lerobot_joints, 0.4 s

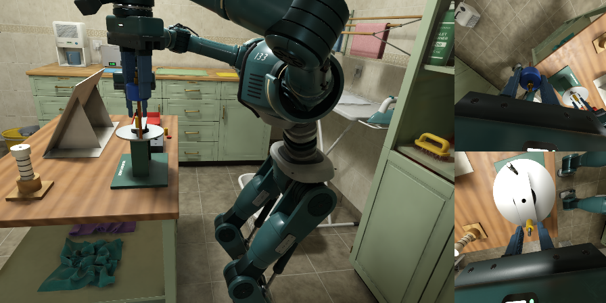R joints 103 11 -94 81 -77 91 -22, 470 9 220, -1 0 -100, -100 -3 1, 29. L joints 134 58 -110 97 115 -105 77, 421 318 356, 1 0 -100, 62 -79 0, 39. Torso joints 378. Base. Camera 343 859 469, -16 -90 -40, -99 15 6
{"right_j1.pos": 102.7, "right_j2.pos": 10.5, "right_j3.pos": -93.6, "right_j4.pos": 80.9, "right_j5.pos": -76.9, "right_j6.pos": 91.0, "right_j7.pos": -21.7, "right_grip.pos": 26, "left_j1.pos": 134.4, "left_j2.pos": 57.9, "left_j3.pos": -109.6, "left_j4.pos": 97.0, "left_j5.pos": 114.5, "left_j6.pos": -105.4, "left_j7.pos": 76.5, "left_grip.pos": 35, "t1.pos": 378.3, "forward.pos": 0.0, "left.pos": 0.0, "turn_left.pos": 0.0}

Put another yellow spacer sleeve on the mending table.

{"right_j1.pos": 100.8, "right_j2.pos": 10.7, "right_j3.pos": -94.9, "right_j4.pos": 81.9, "right_j5.pos": -78.7, "right_j6.pos": 88.9, "right_j7.pos": -21.1, "right_grip.pos": 26, "left_j1.pos": 134.4, "left_j2.pos": 57.9, "left_j3.pos": -109.6, "left_j4.pos": 97.0, "left_j5.pos": 114.5, "left_j6.pos": -105.4, "left_j7.pos": 76.5, "left_grip.pos": 0, "t1.pos": 378.4, "forward.pos": 0.0, "left.pos": 0.0, "turn_left.pos": 0.0}
